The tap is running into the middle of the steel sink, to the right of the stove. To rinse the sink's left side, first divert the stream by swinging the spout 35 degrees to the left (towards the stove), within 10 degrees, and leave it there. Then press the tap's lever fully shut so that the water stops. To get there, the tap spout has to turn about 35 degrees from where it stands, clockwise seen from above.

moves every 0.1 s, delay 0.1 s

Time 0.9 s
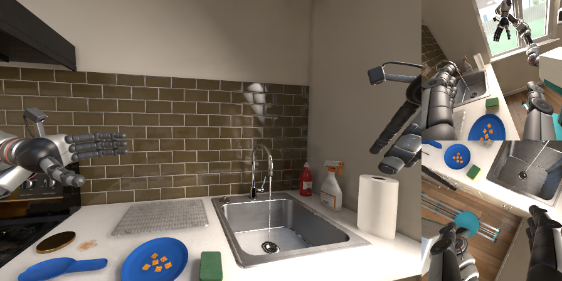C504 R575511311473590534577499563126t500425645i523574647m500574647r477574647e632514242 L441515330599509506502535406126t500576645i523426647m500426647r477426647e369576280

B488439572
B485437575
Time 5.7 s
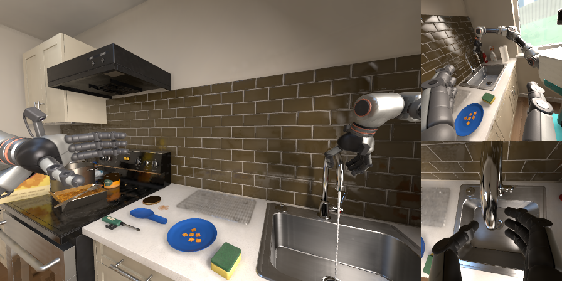C504 R622532389508585552596508473046t500467645i523531646m500531646r477531646e625510280 L441515330599509506502535406126t500576645i523426647m500426647r477426647e371576277

R500499503t500512500i500488500m500488500r500488500
R500500502t500512500i500488500m500488500r500488500
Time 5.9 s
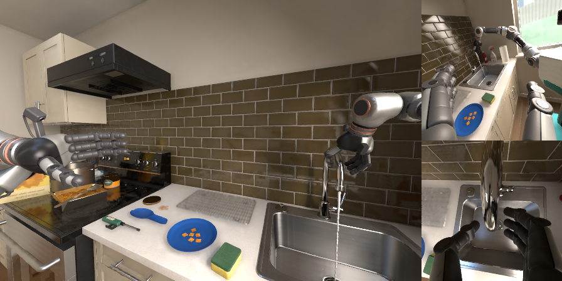C504 R622532389508585552596508473032t500474645i523524646m500524646r477524646e625510281 L441515330599509506502535406126t500576645i523426647m500426647r477426647e371576277

R501500502t500502500i500499500m500499500r500499500
R500499503t500506498i500498499m500498499r500498499
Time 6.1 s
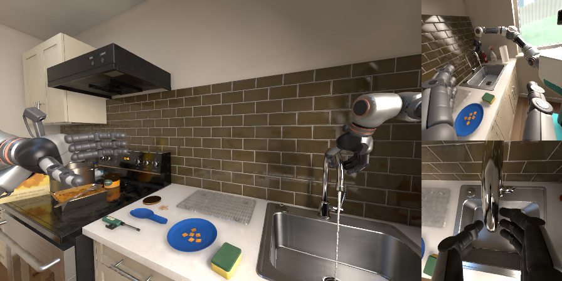C504 R623532390508585552596508473027t500477645i523521646m500521646r477521646e624510281 L441515330599509506502535406126t500576645i523426647m500426647r477426647e371576277

R495499504501503500500t500504500i500497500m500497500r500497500
R489500505501508500500t500504499i500497500m500497500r500497500
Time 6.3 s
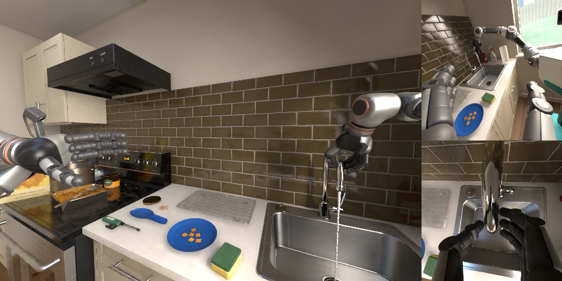C504 R621532391509585552595508470023t500480644i523520646m500521646r477520646e623509282 L441515330599509506502535406126t500576645i523426647m500426647r477426647e370576277

R483500509500512500500t500507498i500496499m500496499r500496499
R479500512499515500500t500510496i500495498m500494498r500495498e478486515
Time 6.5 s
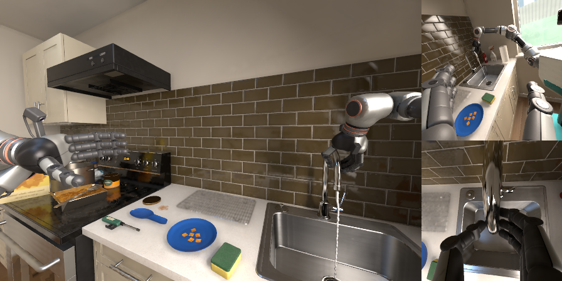C504 R618532393513585551592508463021t500481644i523519646m500520646r477519646e619506283 L441515330599509505502535406126t500576645i523426647m500426647r477426647e370576277

R478500515500516500500e477490519
R479500516500516500500t500508497i500496499m500493498r500495499e477493522
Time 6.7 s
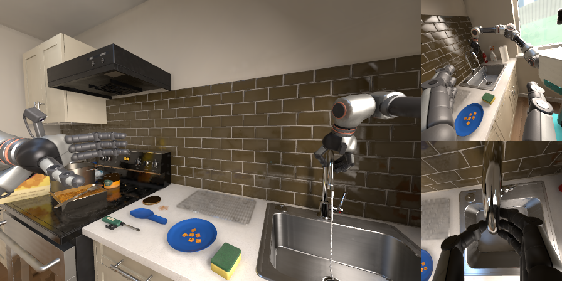C504 R614532396519585549587508452018t500484643i523516645m500519646r477518645e615504287 L441515330599509505502535406126t500576645i523426647m500426647r477426647e371576277

R480499517500516500500i500497500r500495499e476496525
R481499518501516500500m500492498e474498527
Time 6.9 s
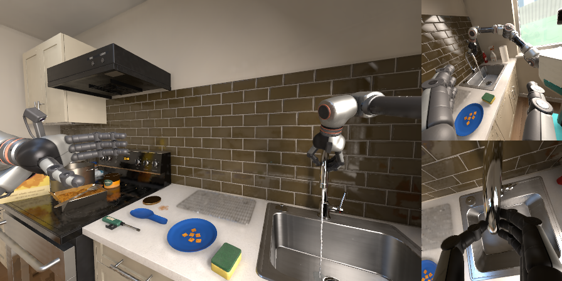C504 R608532400527585545579508439018t500484643i523514645m500519646r477518646e609503293 L441515330599509505502535406126t500576645i523426647m500426647r477426647e370576277

R482499520501516499500r500494499e472502529
R484499520500515499500t500508498e472504530
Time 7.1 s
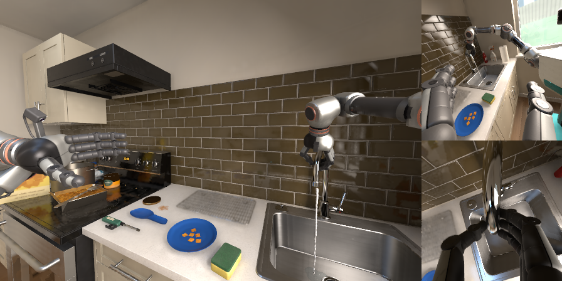C504 R605532405533585542570508429018t500483643i523514645m500519646r477517646e603504300 L441515330599509505502535406126t500576645i523426647m500426647r477426647e371576277

R488499516500512500500e477505525
R493500511501509500500e484505517
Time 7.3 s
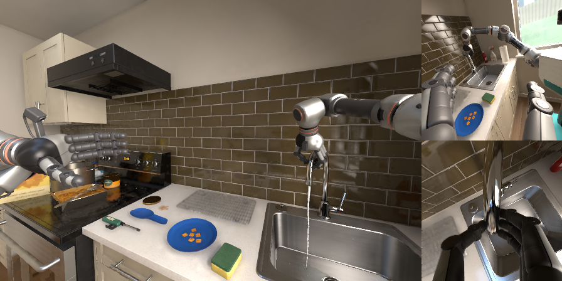C504 R603532407535585539565507425018t500483643i523514645m500519646r477517646e598505305 L441515330599509505502535406126t500576645i523426647m500426647r477426647e371576277

R497500505
R499500501
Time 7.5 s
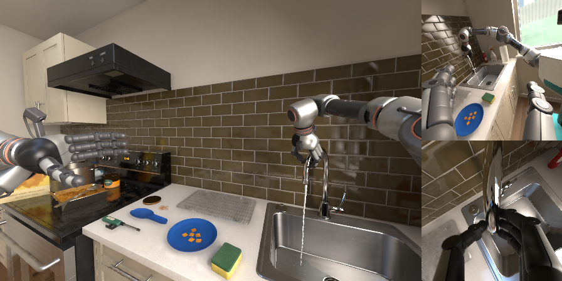C504 R602532409537585538562508422018t500484644i523514645m500519646r477517646e595505308 L441515330599509505502535406126t500576645i523426647m500426647r477426647e371576277

R500500500500500500500t500507497
Rt500507498r500495499
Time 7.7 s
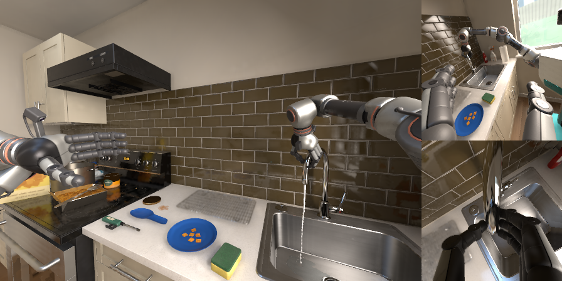C504 R602532409537585538562508422018t500484644i523514645m500519646r477517646e595505308 L441515330599509506502535406126t500576645i523426647m500426647r477426647e371576277

Rt500506498r500496499
Rt500505499i500499500m500495499r500497499
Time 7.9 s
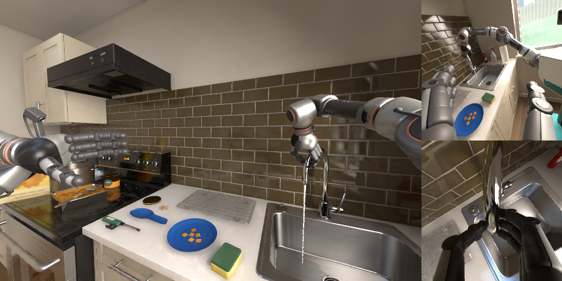C504 R602532409537585538562508422018t500483644i523514645m500519646r477517646e595505308 L441515330599509506502535406126t500576645i523426647m500426647r477426647e371576277

Rt500502500m500498500r500499500
R499500499t500499500i500501500m500501500r500501500e504502500
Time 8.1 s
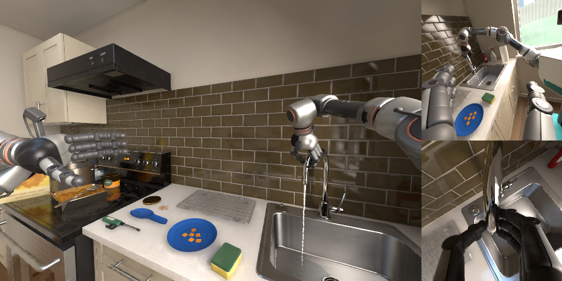C504 R602532409537585538562508422019t500483644i523514646m500519647r477518646e595505308 L441515330599509506502535406126t500576645i523426647m500426647r477426647e371576277

Ri500502500m500501500e505503501
R499500499t500498500i500502500m500502500r500502500
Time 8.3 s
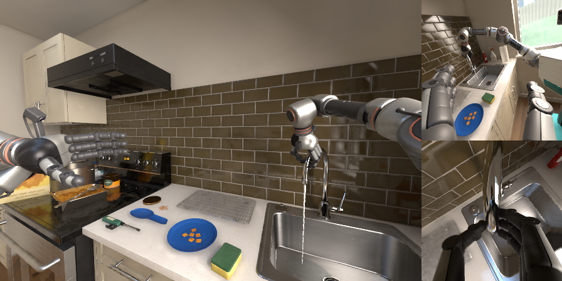C504 R602532408537585538562508422021t500482644i523515646m500520647r477518646e596506308 L441515330599509506502535406126t500576645i523426647m500426647r477426647e370576277

R498500499t500498500i500503500m500503500r500503500
R498500499t500495500i500506500m500505500r500505500e503503501
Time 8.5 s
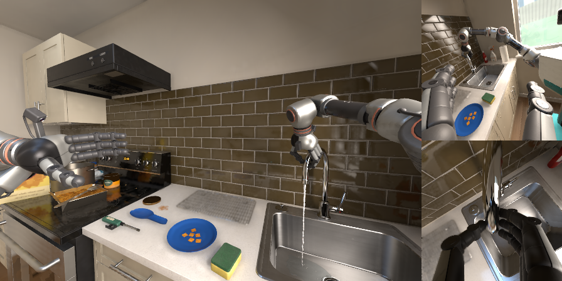C504 R602532408537585538562508422024t500481644i523517646m500522647r477520646e597506308 L441515330599509506502535406126t500576645i523426647m500426647r477426647e371576277

R498500499t500494500i500507501r500505500e504504501
R496500498i500507501m500502500e504502500
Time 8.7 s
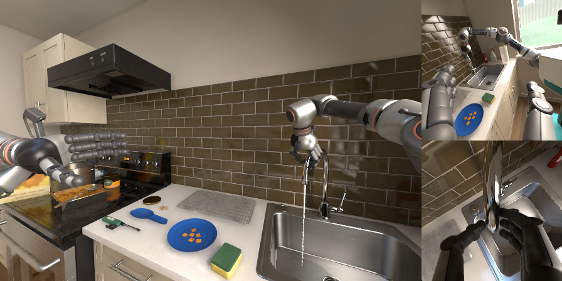C504 R601532408537585538563508422028t500478644i523520646m500524647r477522646e597507308 L441515330599509506502535406126t500576645i523426647m500426647r477426647e371576277

R490499492i500504501e505500497
R483498486500499500500t500498500e508498492
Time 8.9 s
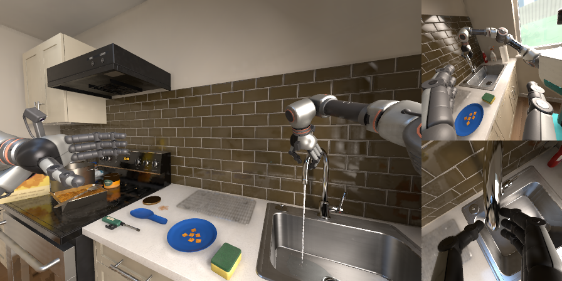C504 R598532406537585538563508422032t500475644i523524647m500525647r477524646e599507307 L441515330599509506502535406126t500576645i523426647m500426647r477426647e370576277

R483500479500494500500e517497483
R490504474499488500500
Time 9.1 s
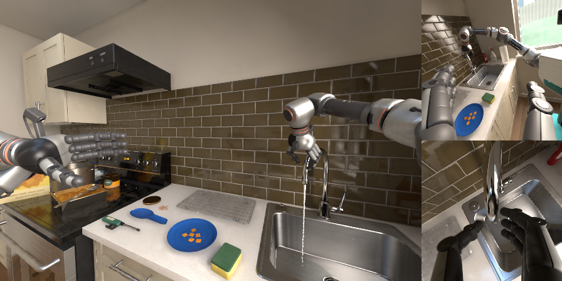C504 R595532402536585540566508425032t500475644i523524647m500525647r477524646e602506304 L441515330599509505502535406126t500576645i523426647m500426647r477426647e371576277

R502510473499484500500
R512516475499482500500
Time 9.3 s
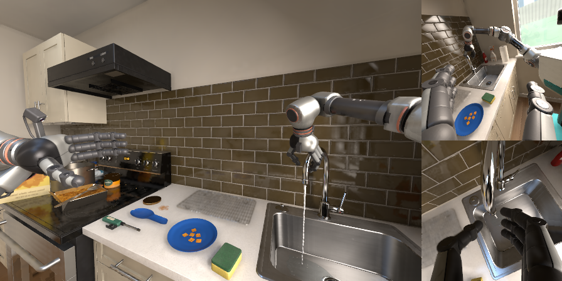C504 R596535395530584545576507436033t500475644i523524647m500525647r477524646e610507298 L441515330599509506502535406126t500576645i523426647m500426647r477426647e371576277

R522521479500482500500
R529524482500482500500t500499500
